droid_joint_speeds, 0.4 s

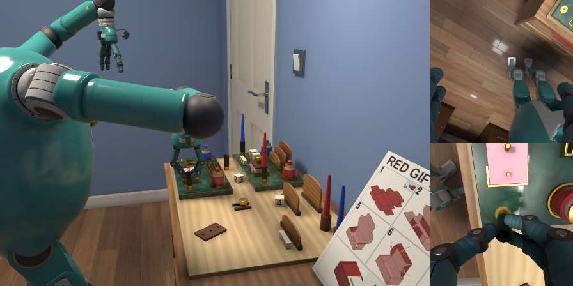R joints 64 65 -60 122 79 -88 97, 370 -211 89, 0 1 -100, 88 -48 0, 7, tips 0 -12 145, 12 11 145, -12 12 146. L joints 97 79 -50 111 -63 112 -27, 358 254 383, 0 -1 -100, 0 -100 1, 126, tips 0 75 145, 12 -74 147, -12 -74 147. Torso joints 485. Base. Camera -181 -1047 507, 59 75 -31, 78 -62 -3

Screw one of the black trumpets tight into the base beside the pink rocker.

[-0.10, -0.07, 0.14, -0.03, -0.03, -0.09, 1.99, 1.00, 0.000, 0.000, 0.000, 0.000, 0.000, 0.000, 0.000, 0.000, 0.000, 0.00, 0.00, 0.00, 0.00, 0.00, 0.00, 0.00, 0.00, 0.000, 0.000, 0.000, 0.000, 0.000, 0.000, 0.000, 0.000, 0.000, 0.001, 0.000, 0.000, 0.000]
